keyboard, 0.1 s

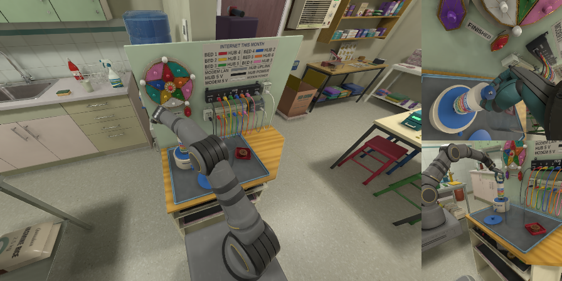R -163 511 589, 0 100 1, 43 -1 90, 19, tips 12 18 104, 13 63 105, 5 36 61. Base. Head -18 44. Camera 766, 0 69 72, 100 0 0

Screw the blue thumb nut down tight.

> d1 r1 w1 i1 q12 z6 thumb 0 -2 0 index 0 2 0
